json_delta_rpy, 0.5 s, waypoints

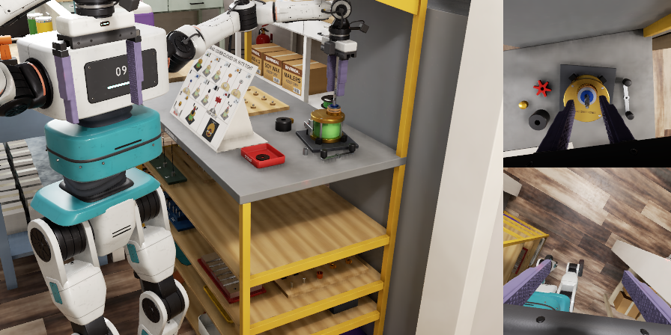R 385 -215 390, 0 0 -100, 0 -100 0, 128. L 264 731 180, 0 0 -100, 93 -36 0, 44. Base. Camera 1231 -768 727, -60 68 -43, 75 67 1

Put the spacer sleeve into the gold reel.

{"right": {"position": {"x": -0.6, "y": -0.4, "z": -0.2}}, "left": {"position": {"x": 1.0, "y": -12.3, "z": 37.4}, "rotation": {"roll": -0.2, "pitch": 0.2, "yaw": 0.5}, "grip": 0.25}}
